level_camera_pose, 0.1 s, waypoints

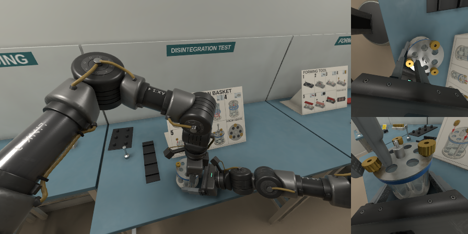R 53 568 338, -88 39 28, 31 0 95, 95. L 61 484 300, 0 100 -1, 10 1 99, 28. Base. Camera 585, 0 59 80, 100 0 0
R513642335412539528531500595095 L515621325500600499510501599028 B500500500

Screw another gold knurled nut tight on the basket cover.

R513642335413539528531500595085 L515621325500600499439501579028
